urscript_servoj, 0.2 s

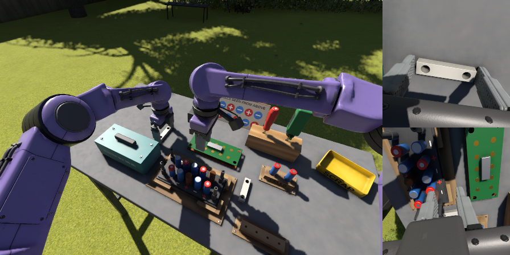R joints 118 20 75 94 -33 -101 34, 471 -17 162, 1 0 -100, 91 -41 0, 31. L joints 111 6 31 55 -14 -76 -69, 641 147 15, 0 0 -100, 91 -41 0, 94. Torso joints 672. Base. Head 3 45. Camera 131 4 570, 70 3 -71, 5 -100 0
servoj([2.0542, 0.3508, 1.3094, 1.6330, -0.5812, -1.7653, 0.5938]) # right
rq_move(170) # right
servoj([1.9343, 0.0974, 0.5496, 0.9595, -0.2422, -1.3238, -1.1982]) # left
rq_move(0) # left
set_torso([0.672])
set_base([0.000, 0.000, 0.0000])
set_head([0.0479, 0.7932])

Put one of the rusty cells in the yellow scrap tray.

servoj([2.1441, 0.2932, 1.3450, 1.7429, -0.4988, -1.7401, 0.7356]) # right
set_base([0.000, 0.000, -0.0004])
